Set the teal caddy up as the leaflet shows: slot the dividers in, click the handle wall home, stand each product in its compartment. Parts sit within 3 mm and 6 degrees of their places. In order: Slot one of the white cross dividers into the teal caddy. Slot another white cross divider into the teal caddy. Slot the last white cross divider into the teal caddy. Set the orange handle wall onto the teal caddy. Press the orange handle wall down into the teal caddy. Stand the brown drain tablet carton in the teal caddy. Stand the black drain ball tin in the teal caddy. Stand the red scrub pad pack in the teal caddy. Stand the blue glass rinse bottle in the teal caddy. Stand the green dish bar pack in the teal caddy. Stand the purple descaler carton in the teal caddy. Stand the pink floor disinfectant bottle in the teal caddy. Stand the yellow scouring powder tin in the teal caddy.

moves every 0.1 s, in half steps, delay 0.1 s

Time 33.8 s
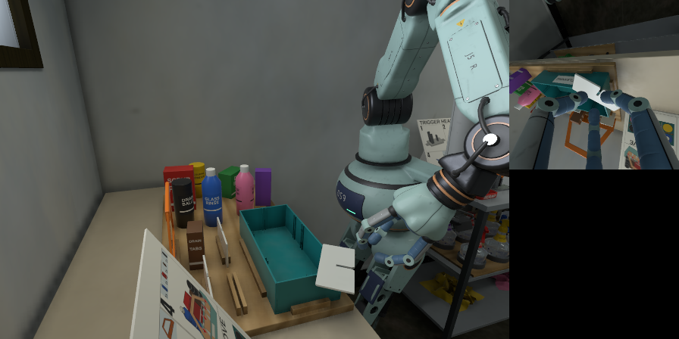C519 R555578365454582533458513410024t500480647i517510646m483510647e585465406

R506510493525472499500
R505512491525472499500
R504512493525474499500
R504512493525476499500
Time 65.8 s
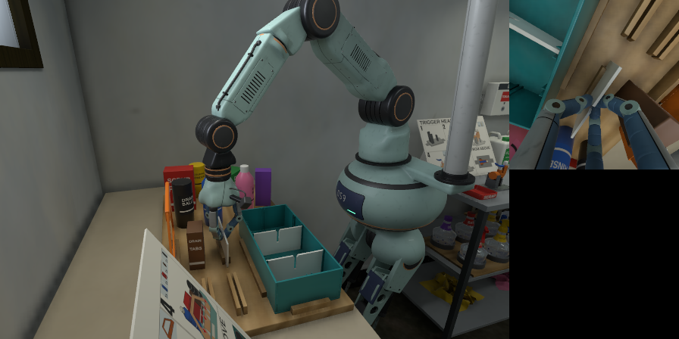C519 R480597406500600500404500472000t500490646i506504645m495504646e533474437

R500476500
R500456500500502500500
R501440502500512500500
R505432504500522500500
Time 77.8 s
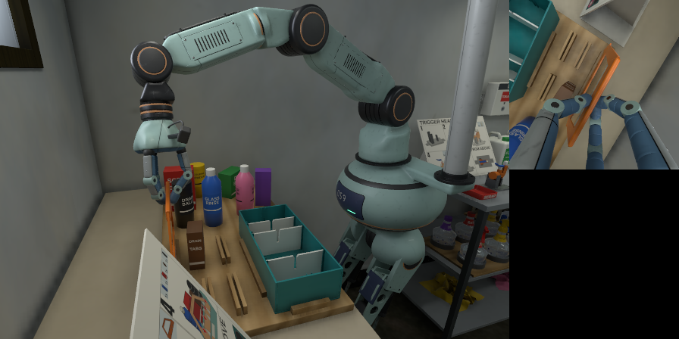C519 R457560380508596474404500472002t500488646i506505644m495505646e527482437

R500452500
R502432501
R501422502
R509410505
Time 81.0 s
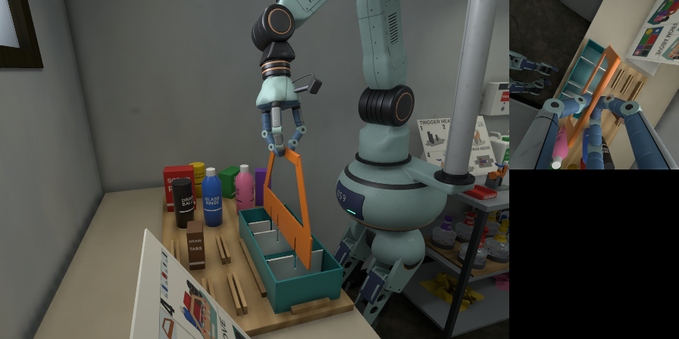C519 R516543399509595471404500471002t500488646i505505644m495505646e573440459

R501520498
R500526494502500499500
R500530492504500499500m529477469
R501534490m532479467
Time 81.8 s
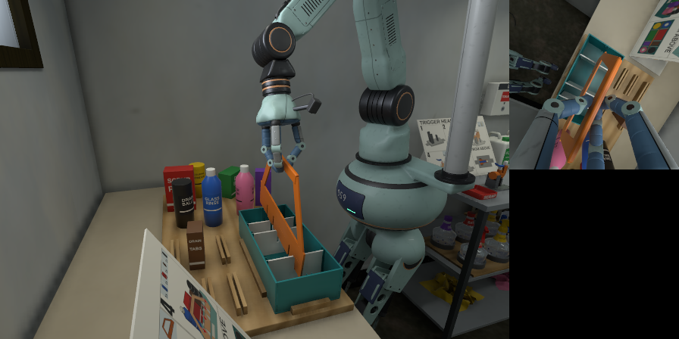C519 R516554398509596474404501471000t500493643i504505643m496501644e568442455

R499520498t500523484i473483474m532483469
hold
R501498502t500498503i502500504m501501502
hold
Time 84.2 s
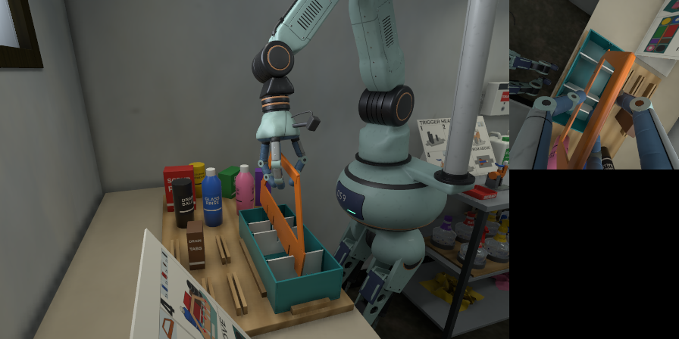C519 R516559398509596474404501471029t500478647i519511646m481511646e564444453

hold
R500496500502500501500
R500486500506500502500
R499476498510500503500
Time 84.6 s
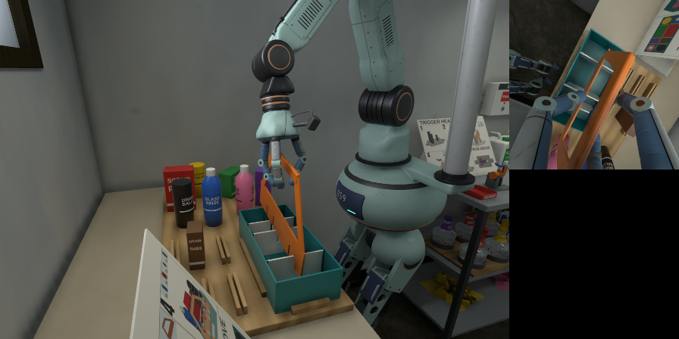C519 R516558398508596475404501471029t500478647i519511646m481511646e565444453

R499472498512500503500
R499472498512500503500
R500472500512500503500
R498472499512500503500
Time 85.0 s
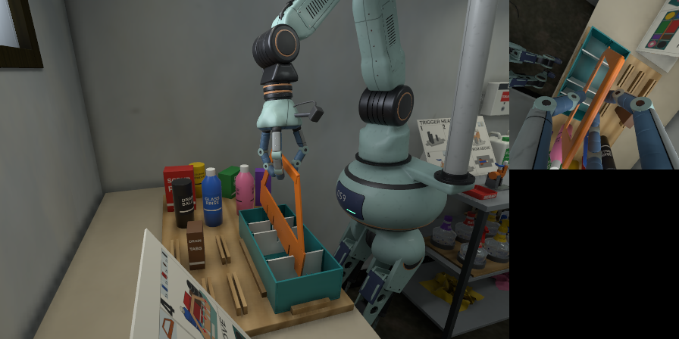C519 R515552397506598483404501471029t500478647i519511646m481511646e567443453

R499476498510500503500
R499482498508500502500
R500490500
hold
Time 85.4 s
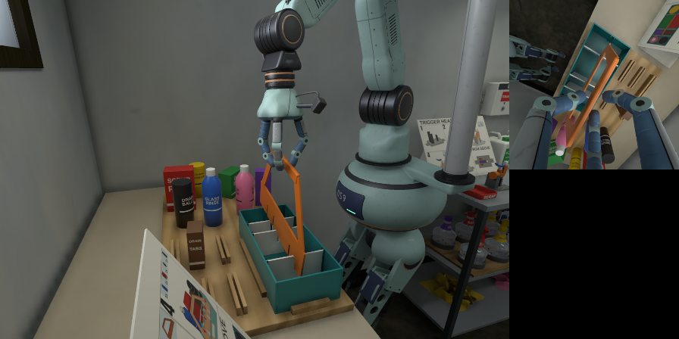C519 R515548397504599490404501472029t500478647i519511646m481511646e569442453

hold
hold
hold
Rt500505500i496498500m503498500
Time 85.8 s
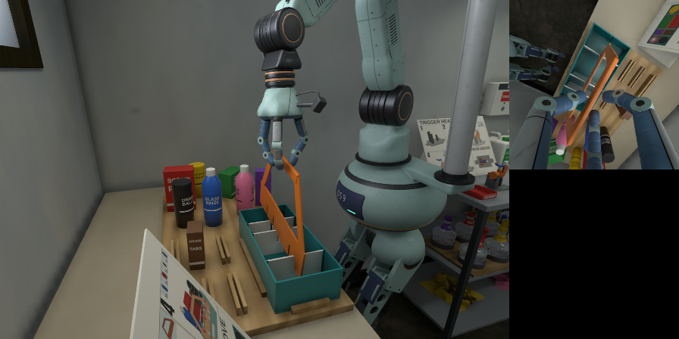C519 R515547397504599490404501472029t500478647i519511646m481511646e569442453

hold
Rt500505500i496498500m504498500
Rt500505500i496497500m504498500
Rt500505500i496497500m504498500
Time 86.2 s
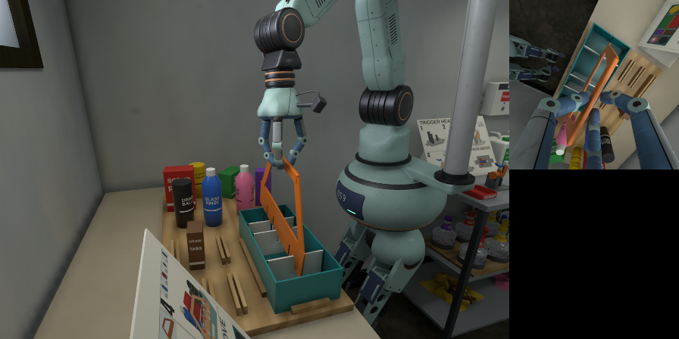C519 R515547397504599490404501472020t500483647i516509646m484510646e569442453

Rt500505500i496497500m504498500
Ri496497500m504497500
Rt500500499i495497500m504497500
Rt500511494i487492492m512493493
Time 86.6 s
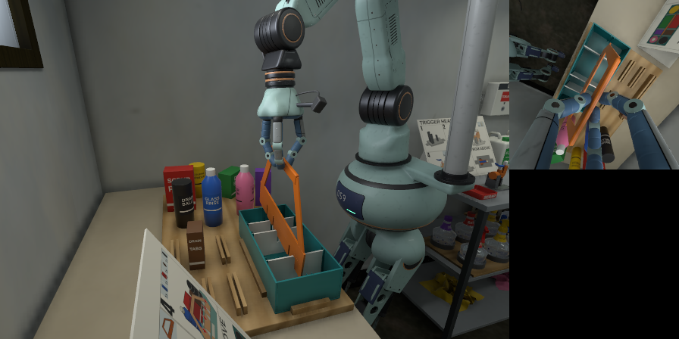C519 R515547397504599490404501472013t500486647i513508647m488508647e569442453

Rt500523486i475485480m524485481
Rt500532478i468480469m532480470
R500500500i473480473m527481474
Ri474480474m525480475
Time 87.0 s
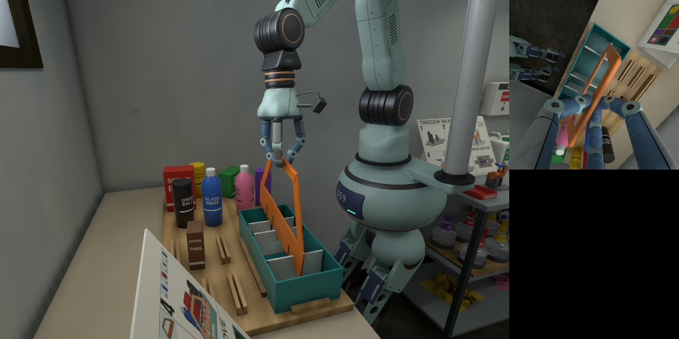C519 R515548397504599490404501472003t500489645i506507644m495507643e569442453

R500498500i475479474
R500490500
R500478500
R500468500
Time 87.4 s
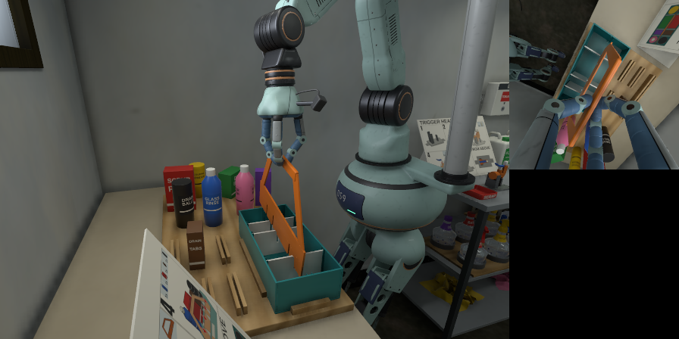C519 R515546397504599490404501472003t500489645i506507644m495507643e570442453

R500462500t500529480i475478475m524479476
R500464500498500499500
R499472502492500498500
R501484504485500496500
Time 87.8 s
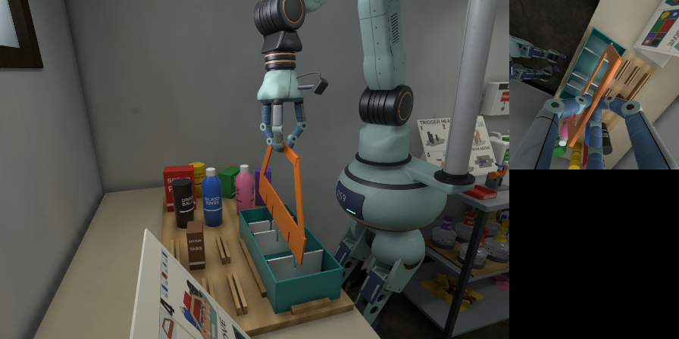C519 R515539397504599488404501472003t500489645i506506644m495506643e572440455

R501494504479500494500i476477475m523478476
R499500504479500494500
R499504504485500496500
R499504502490500497500i477477476
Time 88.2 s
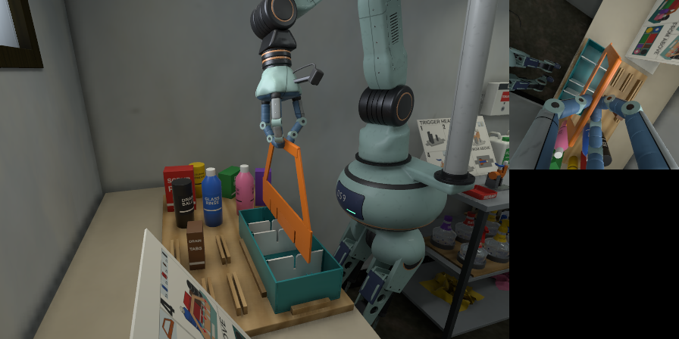C519 R515538398508596474404501471003t500489646i505506644m494506643e573439459

Rt500529480i472481472m527481473
hold
hold
hold
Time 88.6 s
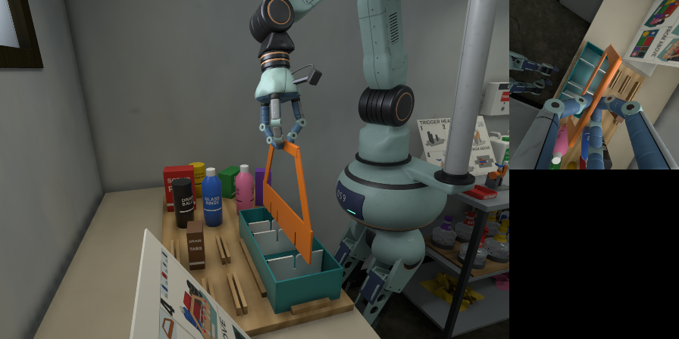C519 R515538398509595471404501471003t500489645i505507644m495507643e573439459

hold
hold
hold
R500506500
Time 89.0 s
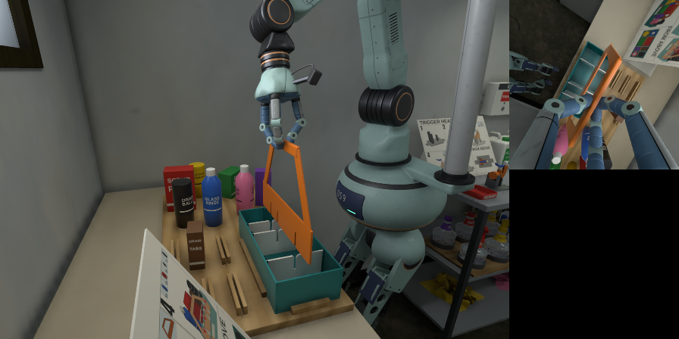C519 R515538398509595471404501471003t500489645i505507644m495507643e573439459

R502514501
R502516501
R502514501
hold
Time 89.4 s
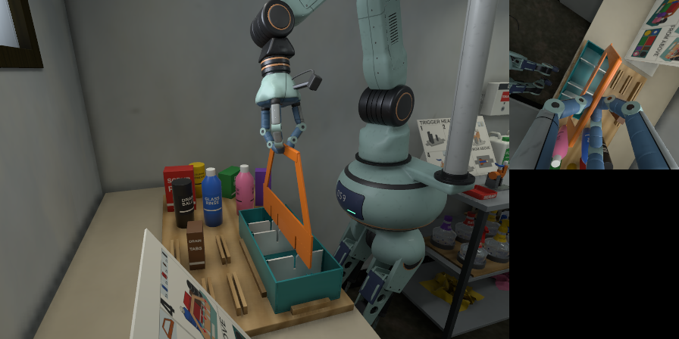C519 R516541398509595472404501471003t500489645i505507644m495507643e573440459

hold
R500500500
hold
hold
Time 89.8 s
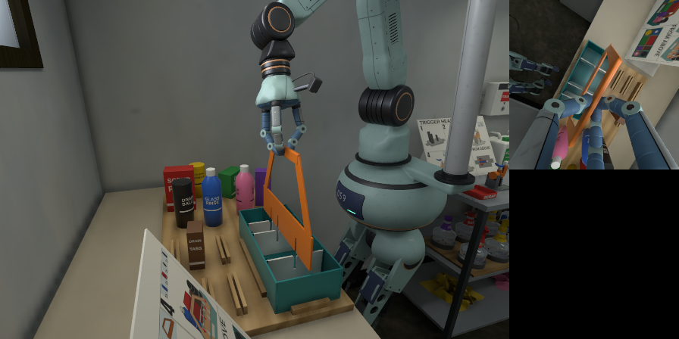C519 R516542398509595472404501471003t500489645i505507644m495507643e572440459

hold
R499502504
R498506508
R498508508
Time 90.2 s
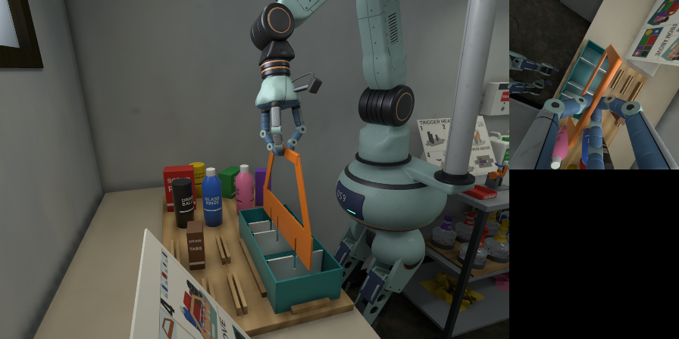C519 R516542399509595472404501471003t500489645i505507644m495507643e572440459

R498510506
R499510502
R500512500
R500512500
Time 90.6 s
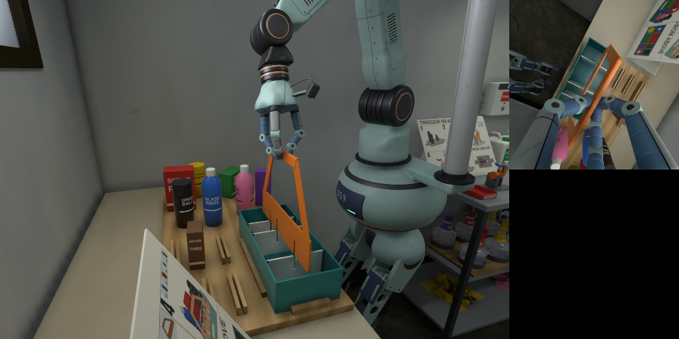C519 R515544399509595471404501471003t500489645i505507644m495507643e571440458

R500512500
hold
R500502500
hold
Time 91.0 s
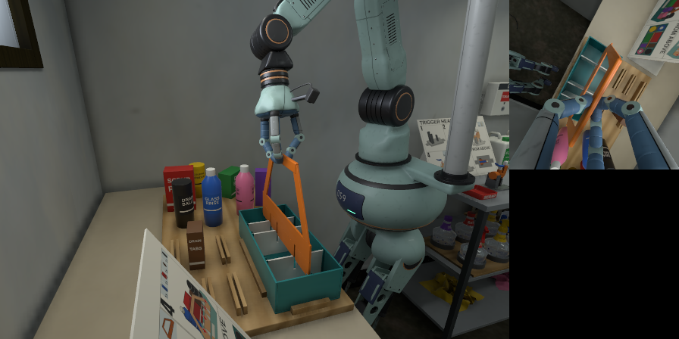C519 R515547399509595471404501471003t500489645i505507644m495507643e570441458

hold
hold
R503506497502500501500
R505512491504500501500
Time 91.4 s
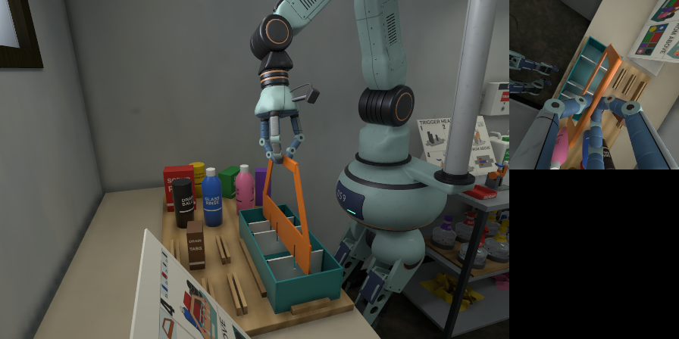C519 R515547399509595472404501471003t500489645i505507644m495507643e570441458

R503514488506500502500
R502516492
R501520496
R500524500
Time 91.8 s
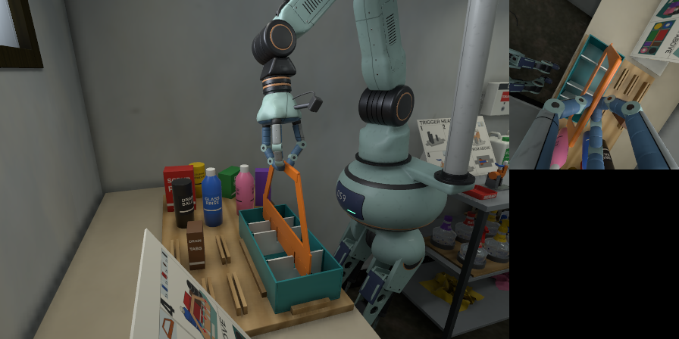C519 R516551397508596475404501471003t500489645i505507644m495507643e569441456

R500528500
R500532500
R500528500
R499522502
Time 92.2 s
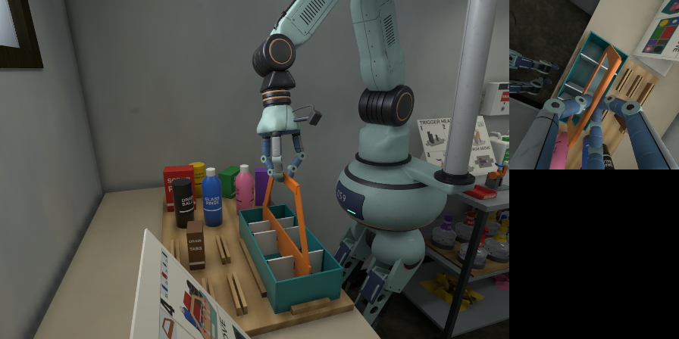C519 R516557397508596474404501471003t500489645i505507644m495507643e566443454

R500512500
R500504500
hold
hold
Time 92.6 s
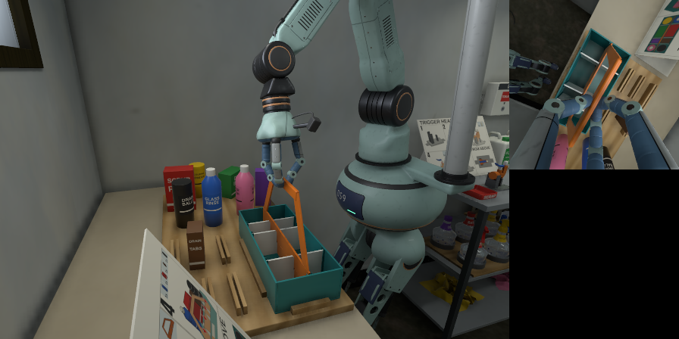C519 R516560397508596474404501471003t500489645i505507644m495507643e564444453

R500506500
R500516500
R500520500
R500524500
